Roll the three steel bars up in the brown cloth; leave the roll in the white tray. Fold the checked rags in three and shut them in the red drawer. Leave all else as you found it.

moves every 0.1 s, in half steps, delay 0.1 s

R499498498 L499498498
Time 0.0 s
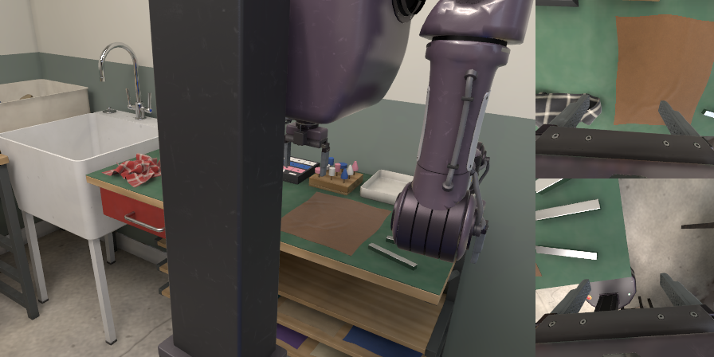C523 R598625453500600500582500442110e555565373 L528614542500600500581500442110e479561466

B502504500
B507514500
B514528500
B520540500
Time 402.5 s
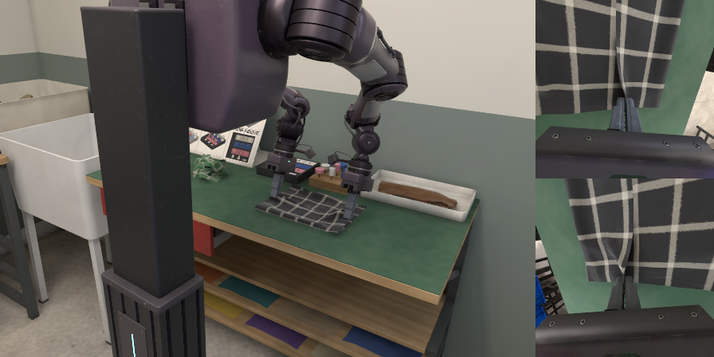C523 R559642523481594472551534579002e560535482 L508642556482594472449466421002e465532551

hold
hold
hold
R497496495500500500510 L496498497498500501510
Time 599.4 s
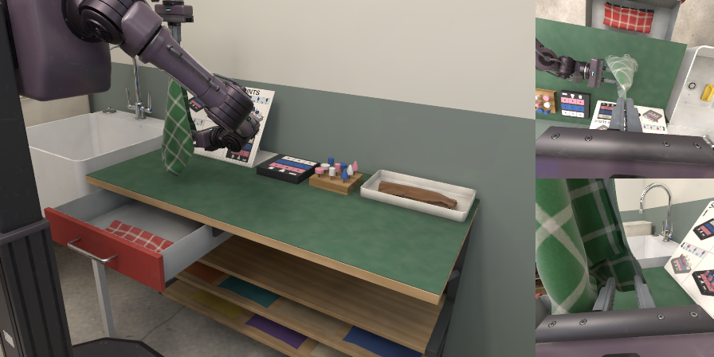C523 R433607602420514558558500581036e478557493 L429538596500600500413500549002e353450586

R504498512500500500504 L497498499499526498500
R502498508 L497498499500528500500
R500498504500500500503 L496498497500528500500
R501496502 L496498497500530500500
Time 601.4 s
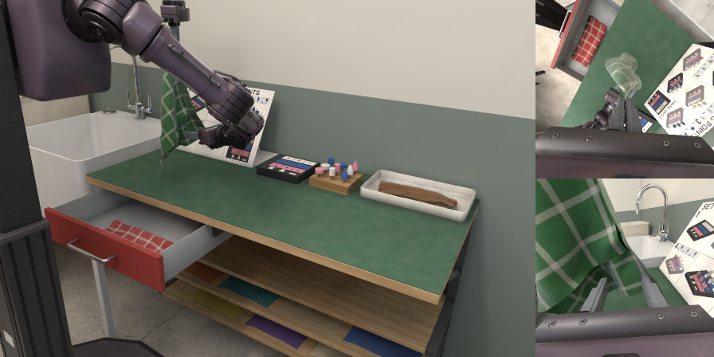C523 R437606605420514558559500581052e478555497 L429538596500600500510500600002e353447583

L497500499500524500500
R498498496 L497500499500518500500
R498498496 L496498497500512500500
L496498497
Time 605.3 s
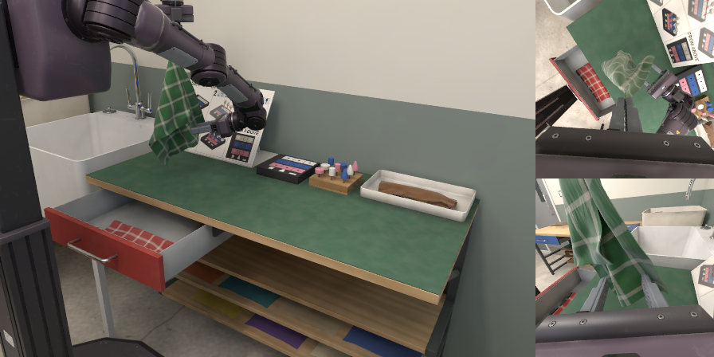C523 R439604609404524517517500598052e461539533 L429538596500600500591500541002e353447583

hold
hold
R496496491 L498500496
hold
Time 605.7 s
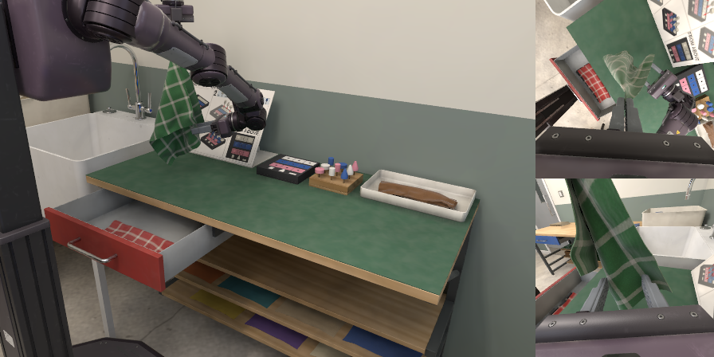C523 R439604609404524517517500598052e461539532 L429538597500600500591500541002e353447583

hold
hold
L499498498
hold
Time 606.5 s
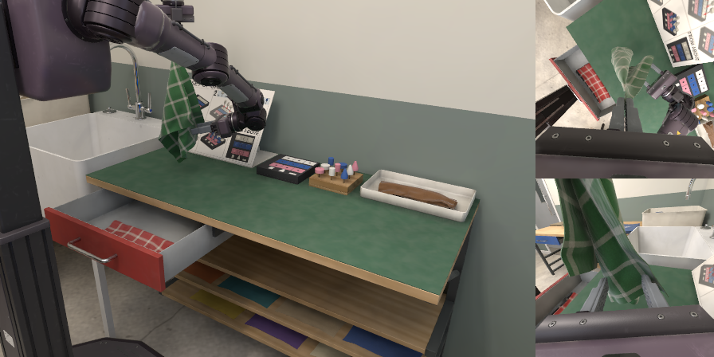C523 R439604608404524517517500598052e462539532 L429539596500600500591500541002e353447583

hold
hold
hold
hold
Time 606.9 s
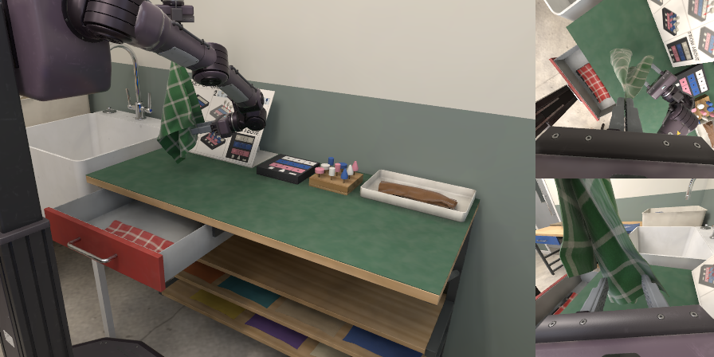C523 R439604608404524517517500598052e462539532 L429539596500600500591500541002e353447583

hold
hold
hold
hold
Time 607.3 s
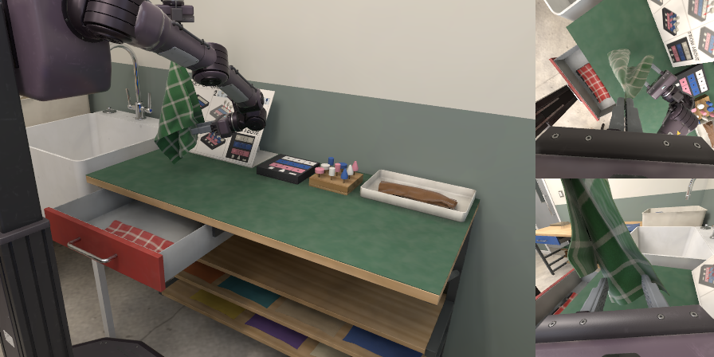C523 R439604608404524517517500598052e462539532 L429538596500600500591500541002e353447583

hold
hold
hold
hold
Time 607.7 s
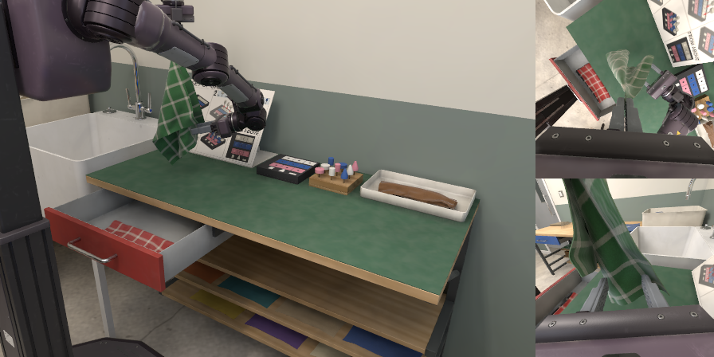C523 R439604608404524517517500598052e462539532 L429538596500600500591500541002e353447583

hold
hold
hold
hold
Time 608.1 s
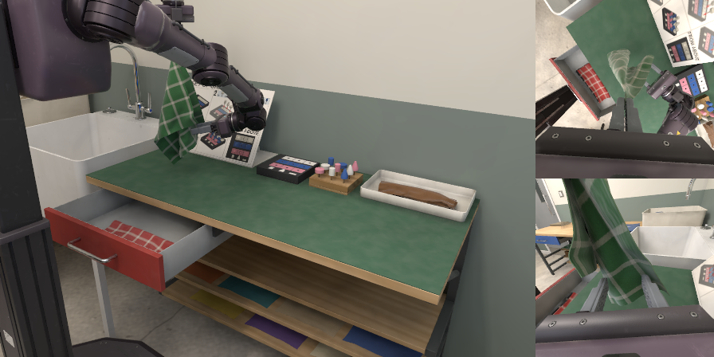C523 R439604608404524517517500598052e462539532 L429538596500600500591500541002e353447583

hold
hold
hold
hold
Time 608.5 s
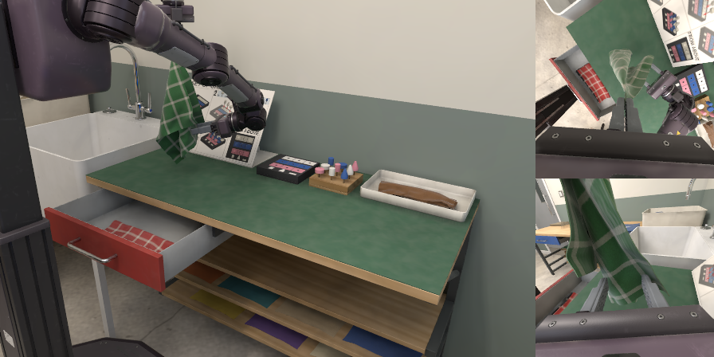C523 R439604608404524517517500598052e462539532 L429538596500600500591500541002e353447583

hold
hold
hold
hold
R501496493500502500500
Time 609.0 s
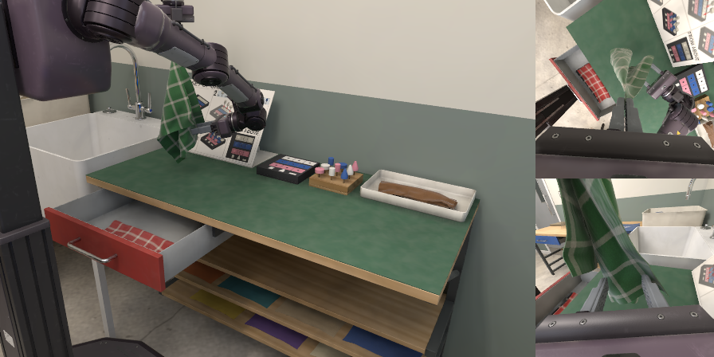C523 R439604608404524517517500598052e462539532 L429538596500600500591500541002e353447583

R508496489500504500497
R516496483500506500500 L498498496500498500500
R523498480500510500494 L498498496500496500500
R531500476500512500500 L498498496500496500500
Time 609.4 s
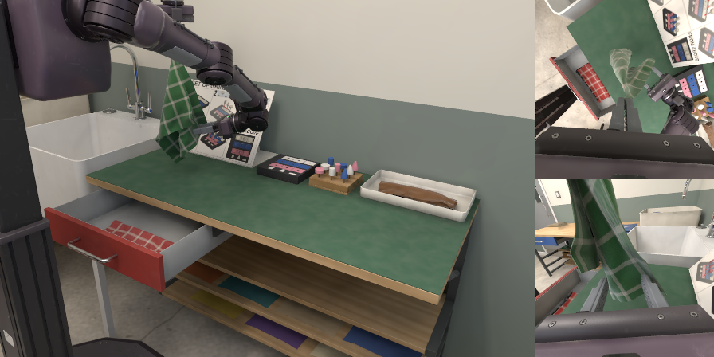C523 R443604606405524522522500597046e468538528 L429538596500600500591500542002e353447583

R533498472500514500500 L498500496500496500500
R530498470500514500500 L497500499500492500500
R524496468500514500497 L497498499500488500500
R516494465500516500500 L497498499500484500500
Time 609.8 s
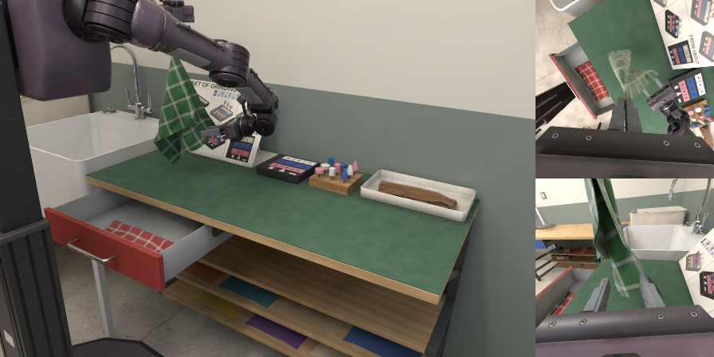C523 R449604601408524530531500595043e476537521 L429539596500600500589500546002e353448584

R512492461500516500500 L496498497500480500500
R511492459500516500500 L496498497502476499500
R511490459500516500497 L496500497502476499500
R508490462500514500500e511522432 L497500499500476500500
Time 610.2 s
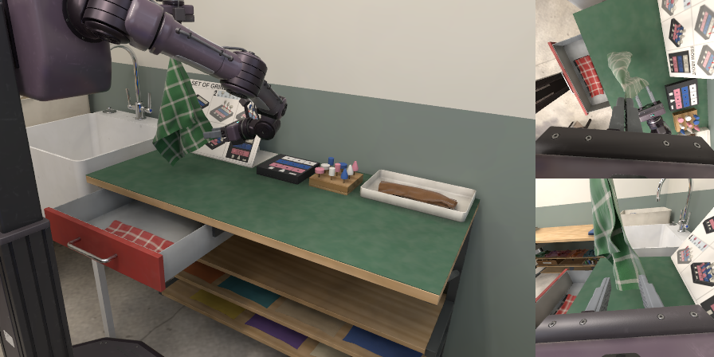C523 R454603592413524543544500590040e487541498 L429538596500600500579500562002e353449585

R504490467500512500500 L497498499499474498500
R500492473501510502500 L496498500499472498500
R497490479501510502500 L494500501500470500500
R494490483500508500500 L496500500500470500500
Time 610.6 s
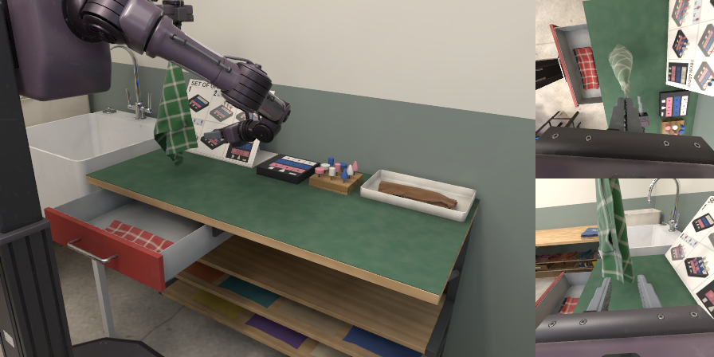C523 R455601586417524550551500586040e488545488 L429538596500600500566500575002e352450587

R493490486500506500500 L497500499500470500500
R493490486500506500500 L497498499500470500500
R494488487502508499500 L496498500500470500500
R493488486502508499500 L496498500500470500500
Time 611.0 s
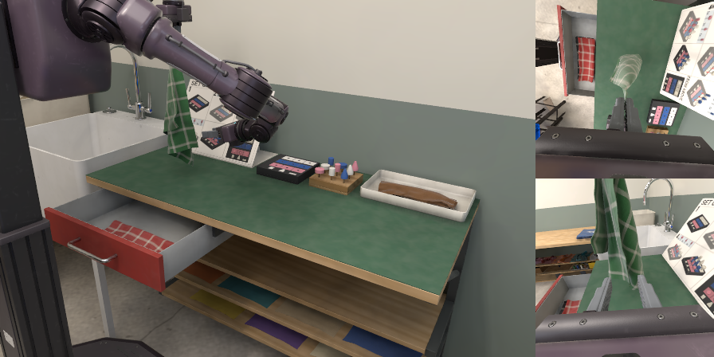C523 R454600583420524554556500583040e488546479 L429538596500600500547500588002e353451588

R493490486500506500500 L497498499500470500500
R492490488500506500500 L497500499500472500500
R493490490500506500500 L496500500500476500500
R496494491500504500500 L496498500500482500500
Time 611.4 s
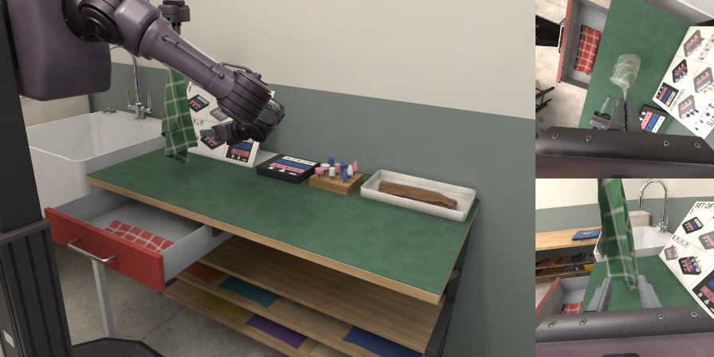C523 R453597580423524558560500580040e487547471 L429539596500600500526500596002e353453590

R496496496 L495498498500488500500
hold
R496498497 L497500499
hold
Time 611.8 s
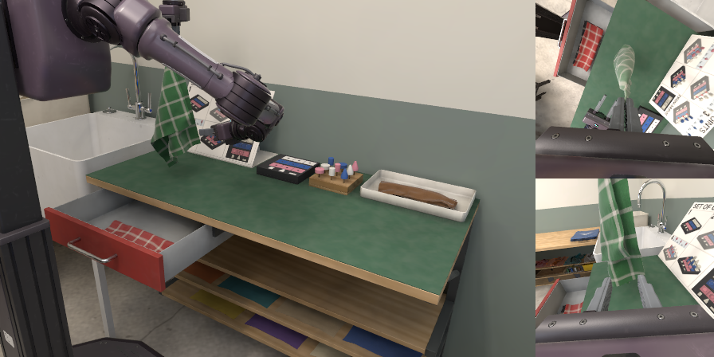C523 R453597580423524559561500579040e487547469 L429538596500600500519500598002e353453591

R497498499
hold
hold
R496500502 L495498498
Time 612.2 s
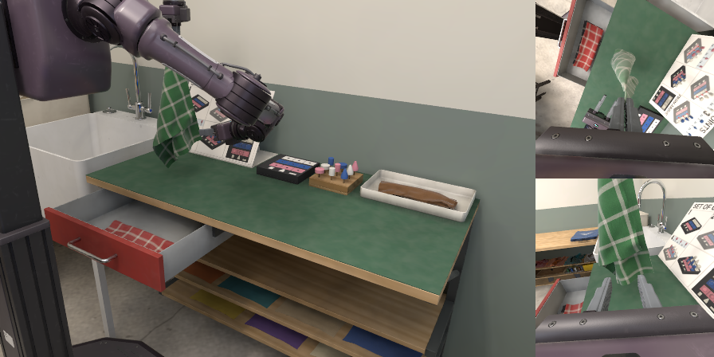C523 R453597580423524559561500579040e487547469 L429539596500600500519500598002e353453591

R497500504 L493498499
hold
R496498500
hold
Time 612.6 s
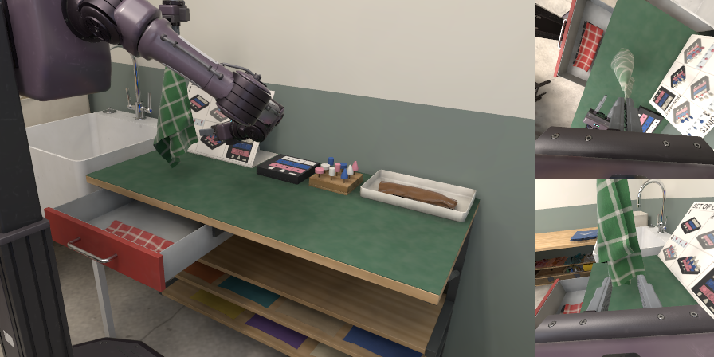C523 R453597580423524559561500579040e487547469 L429538596500600500519500598002e353453591

R496498500500502500500
hold
hold
hold
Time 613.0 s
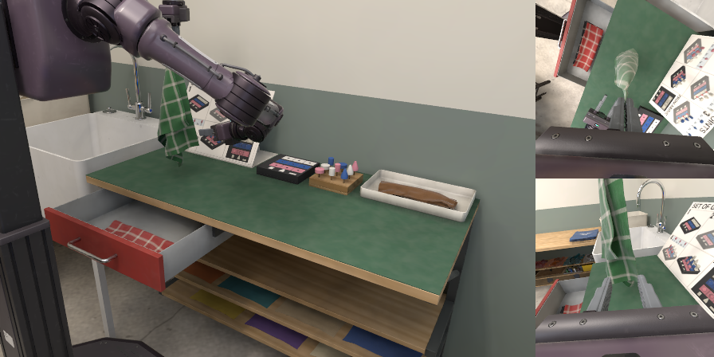C523 R453597580424524560562500579040e487547469 L429538596500600500519500598002e353453591

R497498499
hold
hold
hold
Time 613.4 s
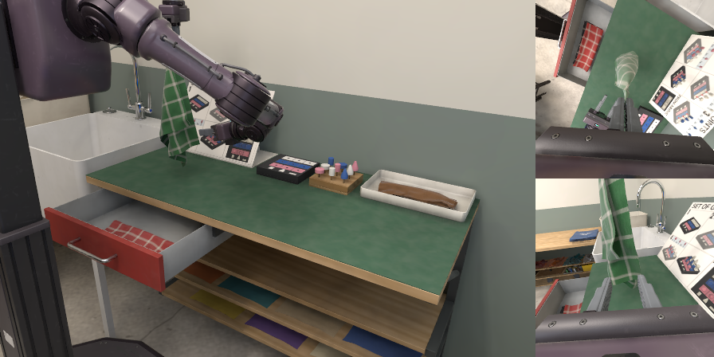C523 R453597580424524560562500579040e487547469 L429538596500600500519500598002e353453591

hold
hold
hold
hold
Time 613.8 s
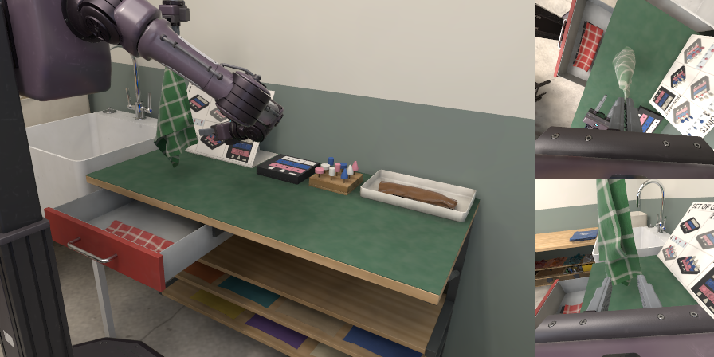C523 R453597580424524560562500579040e487547469 L429538596500600500519500598002e353453591

hold
hold
hold
hold
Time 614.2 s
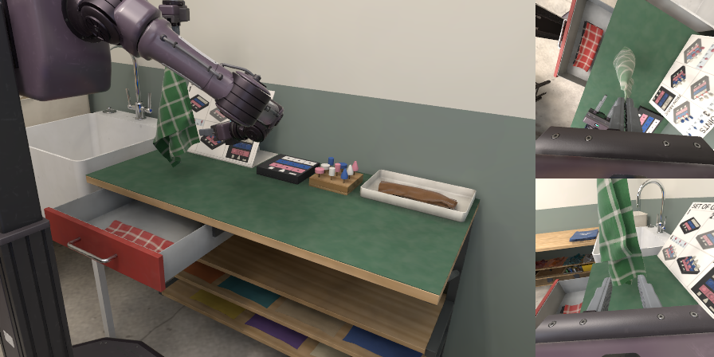C523 R453597580424524560562500579040e487547469 L429538596500600500519500598002e353453591

hold
hold
hold
hold
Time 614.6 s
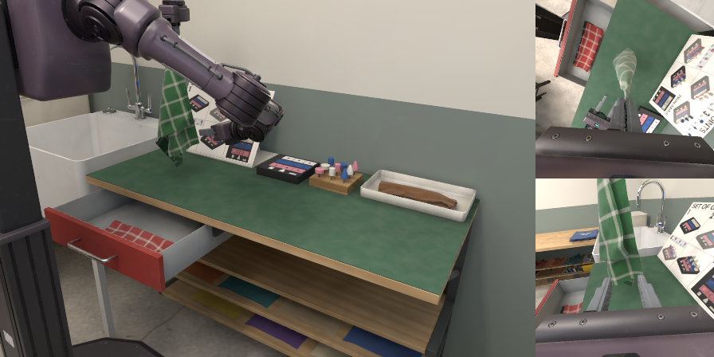C523 R453597580424524560562500579040e487547469 L429538596500600500519500598002e353453591

hold
hold
hold
hold
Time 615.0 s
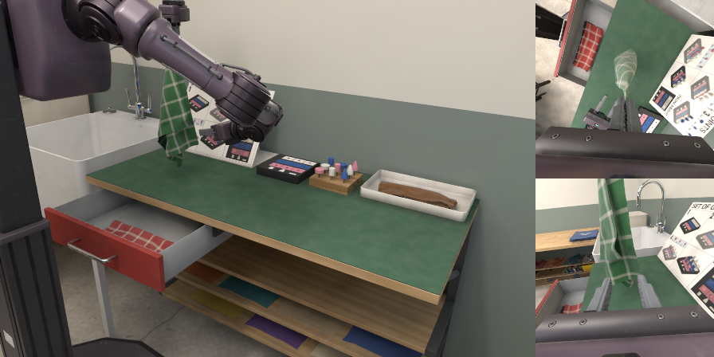C523 R453597580424524560562500579040e487547469 L429538596500600500519500598002e353453591

hold
hold
hold
hold
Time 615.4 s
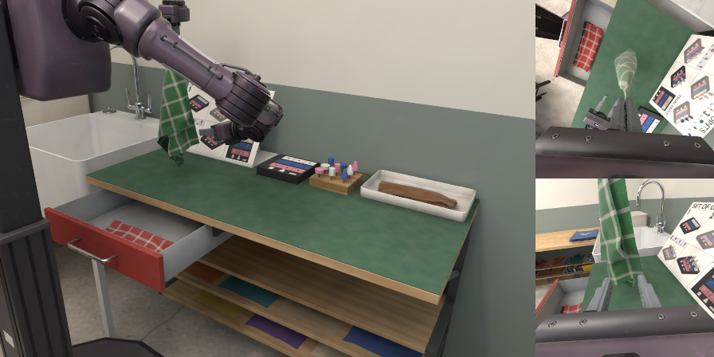C523 R453597580424524560562500579040e487547469 L429538596500600500519500598002e353453591

hold
hold
hold
hold
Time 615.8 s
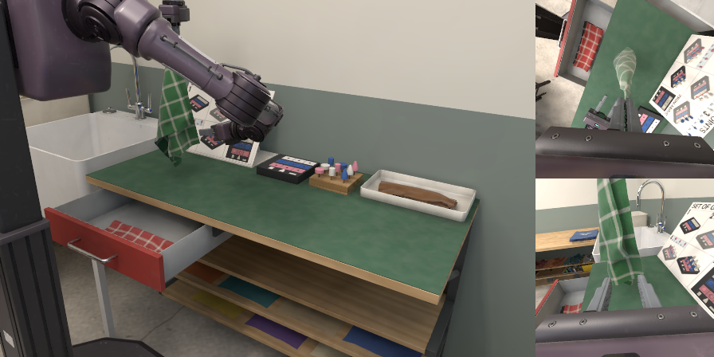C523 R453597580424524560562500579040e487547469 L429538596500600500519500598002e353453591

hold
hold
hold
hold
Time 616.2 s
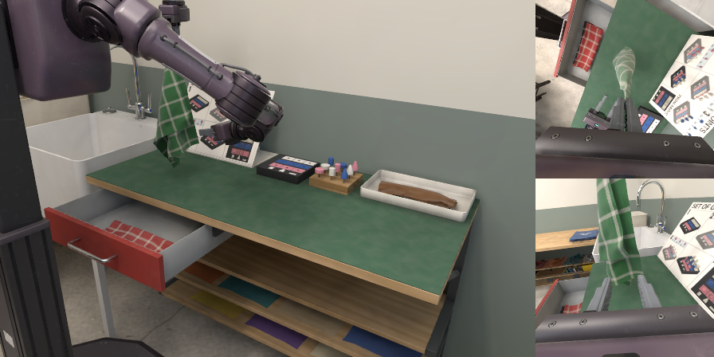C523 R453597580424524560562500579040e487547469 L429538596500600500519500598002e353453591

hold
hold
hold
hold
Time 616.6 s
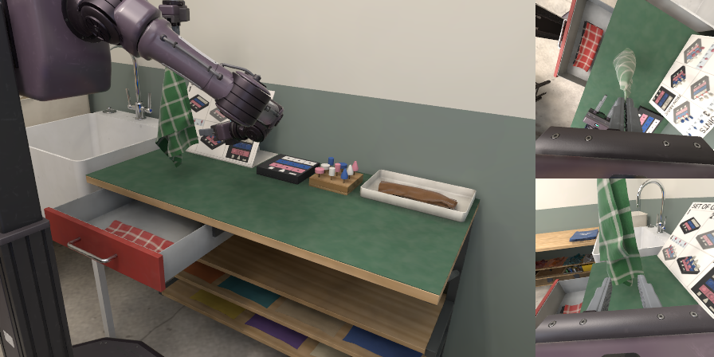C523 R453597580424524560562500579040e487547469 L429538596500600500519500598002e353453591

hold
hold
hold
hold
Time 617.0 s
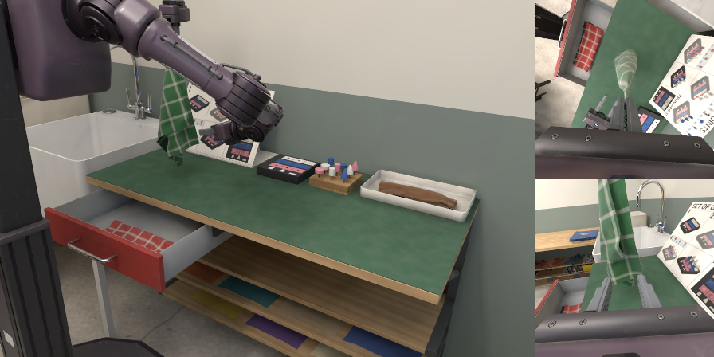C523 R453597580424524560562500579040e487547469 L429538596500600500519500598002e353453591

hold
hold
R494496501500496500500
R489494505500494500500
R483490511500490500500
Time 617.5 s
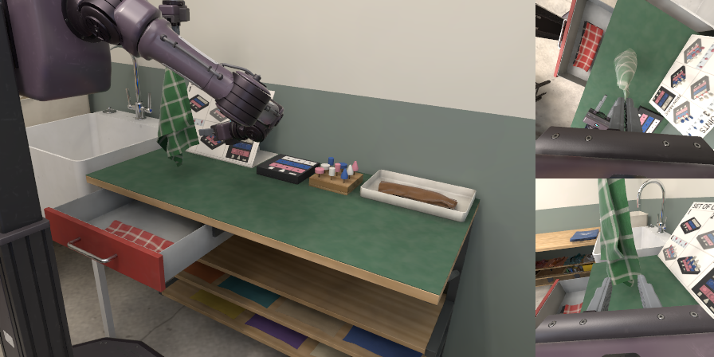C523 R452597580423524559561500579040e487547469 L429538596500600500519500598002e353453591

R478486515500484500500
R474482520499480498500
R470482521499478498500
R469482520500480500500
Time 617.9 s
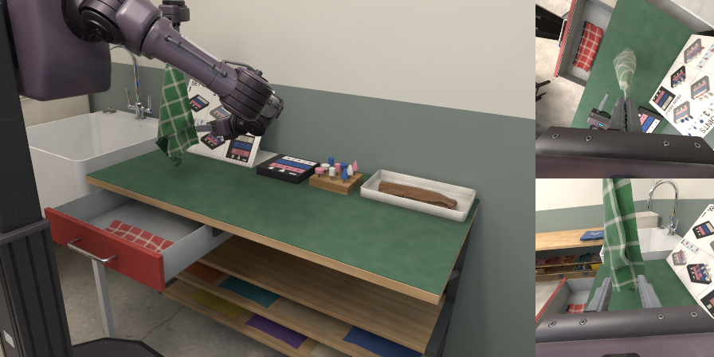C523 R449594584417524550552500586040e488546478 L429538596500600500519500598002e353453591

R469484518500482500497
R471490514500486500500
R473494513500490500500
R472498511
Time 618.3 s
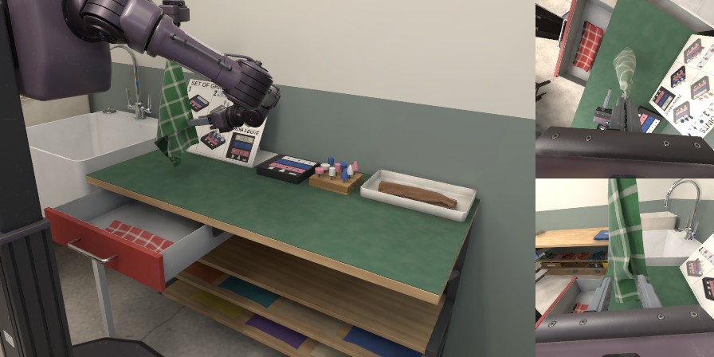C523 R443591588411524538540500592040e488543490 L429538596500600500519500598002e353453591

R475502508
R477504507
R480502505
R486502503
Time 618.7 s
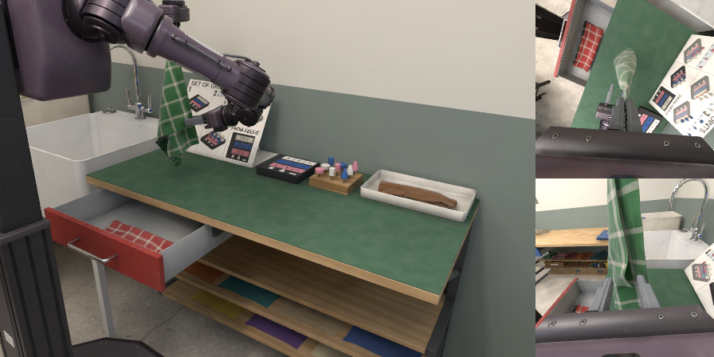C523 R438592590410524536538500593037e487544493 L429538596500600500519500598002e353453591

R489502501
R494500501
hold
hold
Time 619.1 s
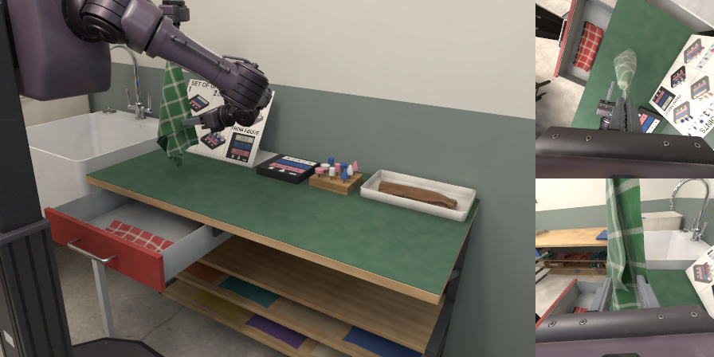C523 R436593591410524537538500593037e486545494 L429538596500600500519500598002e353453591

hold
hold
R497498499500500500493
hold
hold
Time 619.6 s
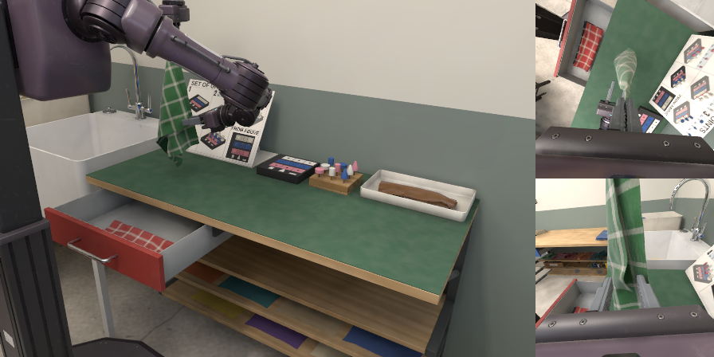C523 R436592591410524537538500593037e486545494 L429538596500600500519500598002e353453591

hold
R496498497499500498493
hold
hold
